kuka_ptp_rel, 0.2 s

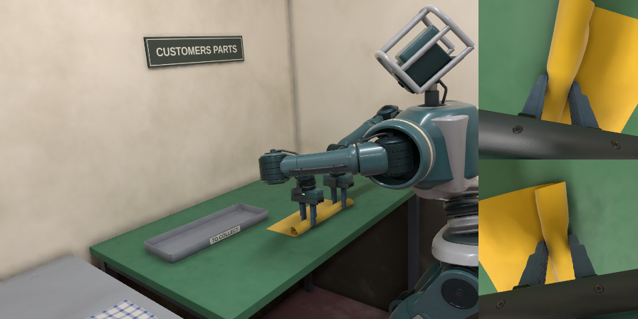R joints 92 34 -110 109 -94 72 -14, 410 -121 25, 0 -1 -100, -100 2 0, 29. L joints 85 29 -101 104 83 -80 -15, 415 89 25, -2 2 -100, 100 -2 -2, 29. Torso joints 349. Base. Camera -351 1196 571, 68 -70 -22, -73 -68 -10

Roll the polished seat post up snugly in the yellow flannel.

R: PTP_REL {A1 -3.11, A2 -3.96, A3 2.81, A4 -14.25, A5 14.93, A6 7.82, A7 -12.76}
R: GRIP(22.8)
L: PTP_REL {A1 -1.98, A2 -4.40, A3 1.85, A4 -14.57, A5 13.65, A6 -7.10, A7 -11.34}
L: GRIP(22.8)
SET_torso({t1 1.4})
